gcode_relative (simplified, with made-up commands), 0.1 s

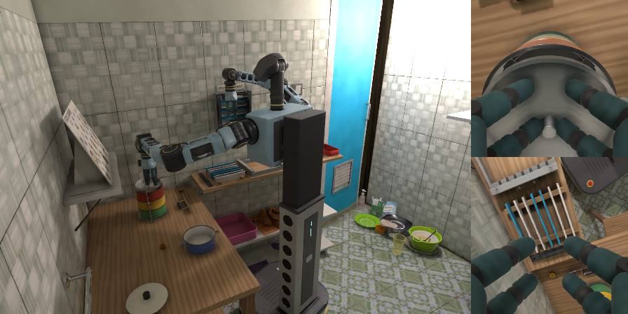R 404 -20 450, -1 0 -100, -80 60 1, 22, tips 19 -19 131, 19 19 131, -19 19 131, -19 -19 131. L 481 471 186, 0 0 -100, -85 53 0, 24, tips 19 20 131, 19 -20 131, -19 -12 129, -19 12 129. Base. Camera -806 987 817, 71 -60 -37, -66 -75 -5

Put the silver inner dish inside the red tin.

T2 G91 G1 X0.0 Y-0.9 Z-1.3 A-0.6 B0.2 C0.0 S23.8
